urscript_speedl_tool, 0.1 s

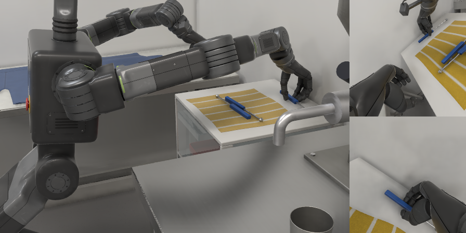R 360 517 1285, -7 100 5, 95 5 32, 19, tips 15 29 124, 21 63 125, 4 63 125, -13 60 122, -28 62 109. L 80 460 1419, -1 100 0, -97 -1 -24, 40, tips 15 -20 124, 21 -74 126, 4 -74 125, -12 -75 122, -28 -77 109. Base. Camera 749, -1 41 91, 100 3 0

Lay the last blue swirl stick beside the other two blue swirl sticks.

speedl(in_tool([0.013, -0.001, 0.001, -0.04, 0.00, 0.00]), a=5) # right
rq_move(225) # right
set_thumb([0.000, 0.017, 0.000]) # right
set_index([0.000, -0.015, 0.000]) # right
set_middle([0.000, -0.013, 0.000]) # right
set_ring([0.000, -0.019, 0.000]) # right
set_little([-0.001, -0.016, 0.000]) # right
speedl(in_tool([0.000, 0.000, 0.000, 0.00, 0.00, 0.00]), a=5) # left
rq_move(150) # left
set_thumb([0.000, 0.000, 0.000]) # left
set_index([0.000, 0.000, 0.000]) # left
set_middle([0.000, 0.000, 0.000]) # left
set_ring([0.000, 0.000, 0.000]) # left
set_little([0.000, 0.000, 0.000]) # left
set_base([0.000, 0.000, 0.00])
